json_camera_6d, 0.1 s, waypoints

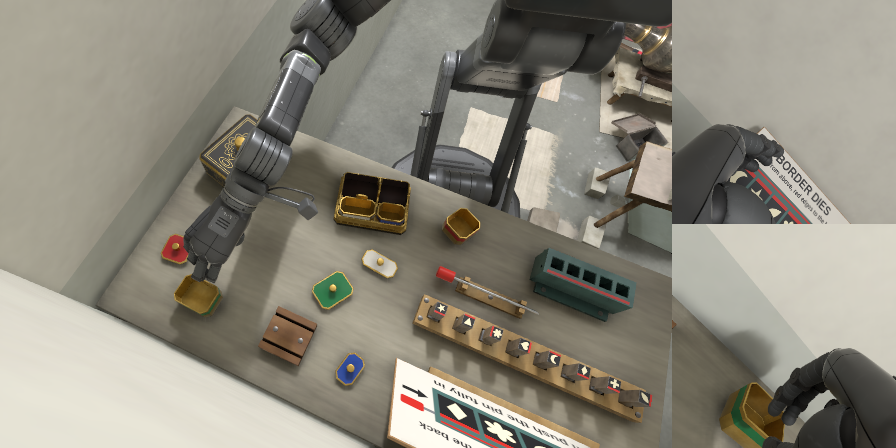R -213 74 722, -37 51 78, -39 67 -63, 16, tips 15 31 124, 24 62 126, 7 63 125, -10 40 66, -21 39 60. L 610 67 508, -99 10 -9, -13 -89 44, 96, tips 15 12 123, 21 -106 124, 4 -106 125, -13 -107 122, -28 -104 102. Base. Camera 1580, 3 -40 -91
{"right": {"position": [-0.213, 0.074, 0.722], "rotation": [0.843, 0.536, 0.052, -0.389, 0.673, -0.629], "gripper": 0.016, "thumb": [0.015, 0.031, 0.124], "index": [0.024, 0.062, 0.126], "middle": [0.007, 0.063, 0.125], "ring": [-0.010, 0.040, 0.066], "little": [-0.021, 0.039, 0.060]}, "left": {"position": [0.610, 0.067, 0.508], "rotation": [0.034, -0.443, -0.896, -0.131, -0.891, 0.435], "gripper": 0.096, "thumb": [0.015, 0.012, 0.123], "index": [0.021, -0.106, 0.124], "middle": [0.004, -0.106, 0.125], "ring": [-0.013, -0.107, 0.122], "little": [-0.028, -0.104, 0.102]}, "base": [0.000, 0.000, 0.000]}

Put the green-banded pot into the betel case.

{"right": {"position": [-0.229, 0.083, 0.722], "rotation": [0.867, 0.492, 0.076, -0.342, 0.699, -0.628], "gripper": 0.016, "thumb": [0.015, 0.031, 0.125], "index": [0.024, 0.061, 0.126], "middle": [0.007, 0.061, 0.125], "ring": [-0.010, 0.040, 0.066], "little": [-0.021, 0.039, 0.060]}, "left": {"position": [0.610, 0.067, 0.508], "rotation": [0.035, -0.443, -0.896, -0.130, -0.891, 0.435], "gripper": 0.096, "thumb": [0.015, 0.012, 0.123], "index": [0.021, -0.106, 0.124], "middle": [0.004, -0.106, 0.125], "ring": [-0.013, -0.107, 0.122], "little": [-0.028, -0.104, 0.102]}, "base": [0.000, 0.000, 0.000]}
